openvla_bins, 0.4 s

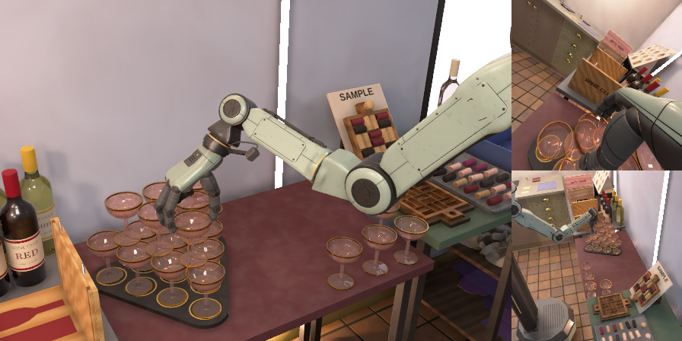R -143 109 1266, -2 89 45, -90 18 -39, 78, tips 19 7 148, 31 104 150, 8 104 150, -13 51 67. Base. Camera 1638, 2 -89 -45

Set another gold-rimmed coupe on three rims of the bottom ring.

128 128 128 128 128 128 196 128 118 128 128 135 128 128 135 128 128 128 128 128 128 128
